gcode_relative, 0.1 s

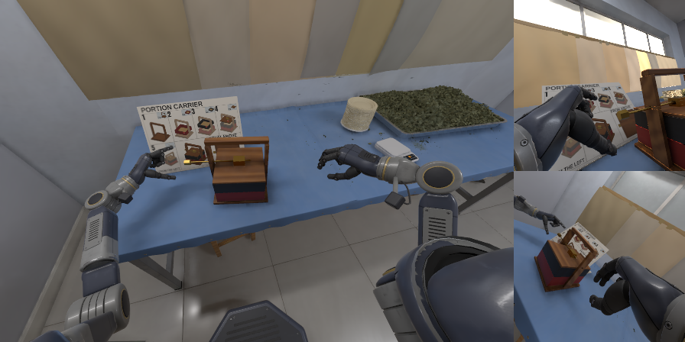R 431 -301 985, 44 30 -85, 69 49 53, 26, tips 15 27 124, 23 67 125, 6 67 125, -10 40 66, -22 39 60. L 657 198 902, 42 -79 -45, -63 10 -77, 68, tips 15 10 124, 15 -105 124, 7 -43 74, -10 -40 66, -21 -39 59. Base. Head -12 47. Camera 111 -17 1382, 67 -14 -73, -21 -98 0

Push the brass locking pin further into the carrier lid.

T2 G91 G1 X0.0 Y0.0 Z0.0 A0.0 B0.0 C0.0 S71.3
